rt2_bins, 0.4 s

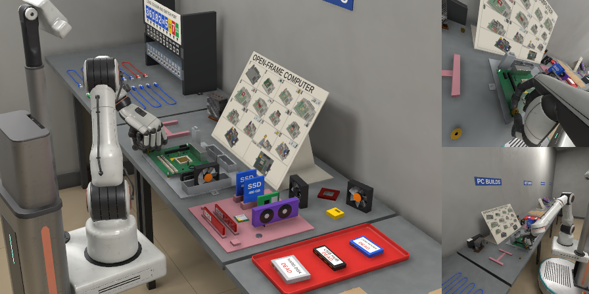R 389 381 821, 0 0 -100, 61 -79 0, 0, tips 15 53 155, 34 76 156, 9 63 99, -14 58 88, -31 58 80. Base. Camera -632 -1629 1888, 50 76 -42, 83 -55 0

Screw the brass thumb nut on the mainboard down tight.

0 128 128 128 128 128 128 255 132 128 127 126 129 127 128 128 128 128 128 128 128 128 128 128 128 128
